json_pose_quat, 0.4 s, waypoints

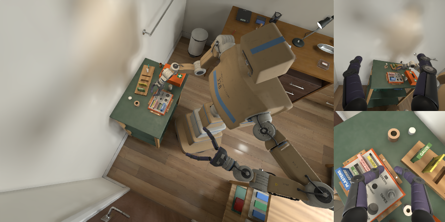R 489 -272 900, 56 17 -81, 27 -96 -1, 22, tips 0 -20 145, 0 19 146. L 358 258 1345, 65 -75 -7, -68 -63 37, 126, tips 0 75 146, 0 -74 147. Base. Camera 550 333 2075, -11 -34 -94, -97 22 4
{"right": {"position": [0.489, -0.272, 0.900], "rotation": [0.046, -0.944, -0.128, -0.302], "gripper": 0.022, "thumb": [0.000, -0.020, 0.145], "index": [0.000, 0.019, 0.146]}, "left": {"position": [0.358, 0.258, 1.345], "rotation": [0.394, 0.710, -0.173, 0.557], "gripper": 0.126, "thumb": [0.000, 0.075, 0.146], "index": [0.000, -0.074, 0.147]}, "base": [0.000, 0.000, 0.000]}

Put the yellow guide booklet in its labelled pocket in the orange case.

{"right": {"position": [0.537, -0.365, 0.902], "rotation": [-0.028, -0.947, 0.084, -0.308], "thumb": [0.000, -0.020, 0.146]}}
